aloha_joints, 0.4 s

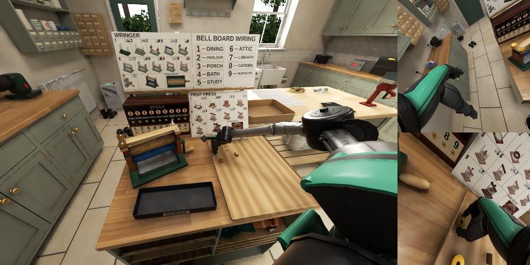R joints 82 63 -113 84 -134 37 -108, 544 -412 21, 1 0 -100, 94 -34 1, 16, tips 15 24 124, 15 65 126, 6 45 62, -10 42 56, -22 42 51. L joints 7 120 24 105 113 -74 26, 419 338 505, 0 0 -100, -100 0 0, 96, tips 15 12 123, 21 -106 124, 4 -106 125, -13 -107 122, -28 -104 102. Torso joints 362. Base. Head -29 35. Camera 89 -43 575, 70 -40 -59, -49 -87 1
[0.126, 2.095, 0.424, 1.830, 1.967, -1.295, 0.453, 1.00, 0.015, 0.012, 0.123, 0.021, -0.106, 0.124, 0.004, -0.106, 0.125, -0.013, -0.107, 0.122, -0.028, -0.104, 0.102, 1.430, 1.102, -1.969, 1.468, -2.346, 0.641, -1.880, 0.16, 0.015, 0.024, 0.124, 0.015, 0.065, 0.126, 0.006, 0.045, 0.062, -0.010, 0.042, 0.056, -0.022, 0.042, 0.051, 0.362, 0.000, 0.000, 0.000, -0.512, 0.609]

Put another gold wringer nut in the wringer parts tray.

[0.125, 2.095, 0.425, 1.830, 1.967, -1.295, 0.453, 1.00, 0.015, 0.012, 0.123, 0.021, -0.106, 0.124, 0.004, -0.106, 0.125, -0.013, -0.107, 0.122, -0.028, -0.104, 0.102, 1.430, 1.101, -1.969, 1.467, -2.345, 0.641, -1.880, 0.37, 0.015, 0.012, 0.124, 0.015, 0.083, 0.125, 0.006, 0.044, 0.067, -0.010, 0.040, 0.061, -0.022, 0.040, 0.054, 0.362, 0.000, 0.000, -0.001, -0.512, 0.609]
